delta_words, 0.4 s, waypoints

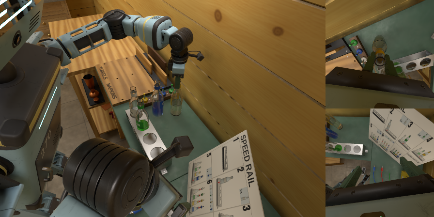R 4 391 147, 31 91 29, 69 0 -73, 110. L 70 529 652, 0 100 0, -13 0 -99, 27. Base. Camera 1578, 0 73 68, 100 -1 0

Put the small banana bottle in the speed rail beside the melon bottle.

R right 0 L left 31 up 43 near 64 ccw 23 close 27 B500500500
